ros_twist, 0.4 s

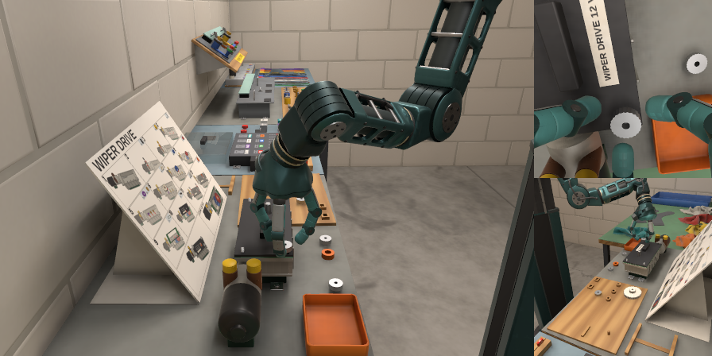R 336 311 960, 0 -1 -100, -95 31 0, 41, tips 0 -28 152, 25 15 152, -25 14 152. Base. Camera 124 873 1329, 36 -85 -39, -92 -39 -2

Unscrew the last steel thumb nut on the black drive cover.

twist: {linear: {x: 0.000, y: 0.000, z: -0.008}, angular: {x: 0.00, y: 0.00, z: 0.00}}
gripper: {position: 0.039}
thumb: {thumb_x: 0.000, thumb_y: 0.005, thumb_z: 0.000}
index: {index_x: -0.004, index_y: -0.003, index_z: 0.000}
middle: {middle_x: 0.006, middle_y: -0.004, middle_z: 0.000}
cmd_vel: {linear: {x: 0.000, y: 0.000}, angular: {z: 0.000}}
